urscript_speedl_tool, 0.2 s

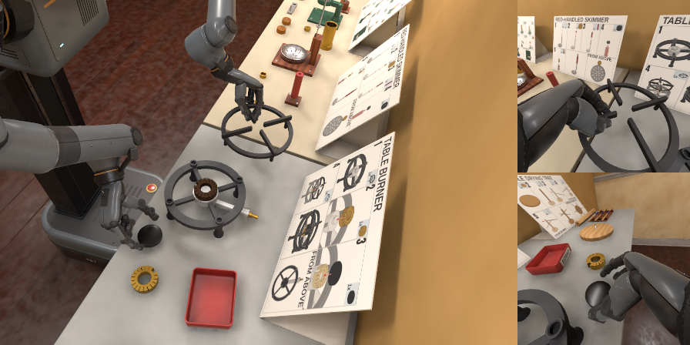R -184 762 385, 66 73 -16, -33 9 -94, 43, tips 17 5 124, 27 86 125, 6 44 66, -13 42 58. L 58 654 699, 19 85 -50, -90 -6 -44, 0, tips 17 -38 123, 24 -56 125, 6 -54 125, -14 -43 55. Camera 1571, 10 79 61, 99 -12 0

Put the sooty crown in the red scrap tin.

speedl(in_tool([0.029, -0.075, -0.139, 0.07, 0.00, -0.08]), a=5) # right
rq_move(130) # right
set_thumb([0.000, 0.005, 0.000]) # right
set_index([0.000, 0.000, 0.000]) # right
set_middle([0.000, 0.000, 0.016]) # right
set_ring([0.000, -0.004, 0.019]) # right
speedl(in_tool([0.000, 0.000, 0.000, 0.00, 0.00, 0.00]), a=5) # left
rq_move(255) # left
set_thumb([0.000, 0.000, 0.000]) # left
set_index([0.000, 0.000, 0.000]) # left
set_middle([0.000, 0.000, 0.000]) # left
set_ring([0.000, 0.000, 0.000]) # left
